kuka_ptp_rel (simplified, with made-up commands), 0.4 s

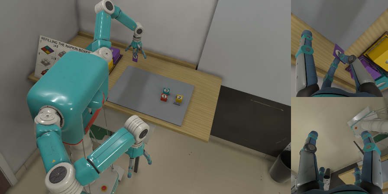R joints 89 69 -60 108 -72 103 143, 423 -260 1134, -1 0 -100, -15 99 0, 126, tips 0 -73 124, 73 0 123, 0 73 123, -72 0 123. L joints 49 135 -97 103 -56 52 -135, 131 688 970, -1 -1 -100, -17 -99 1, 0, tips 0 6 124, 84 0 118, 0 -6 125, -83 0 118. Torso joints 468. Base. Camera 545 -773 2023, -14 70 -70, 95 29 9

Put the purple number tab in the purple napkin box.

R: PTP_REL {A1 -0.07, A2 -1.03, A3 -0.46, A4 -1.55, A5 -0.56, A6 0.07, A7 -0.70}
R: GRIP(125.7)
L: PTP_REL {A1 -0.23, A2 -0.85, A3 0.74, A4 -0.43, A5 -0.36, A6 0.45, A7 0.89}
SET_base({forward -82.5, left -6.0, turn_left 4.30})
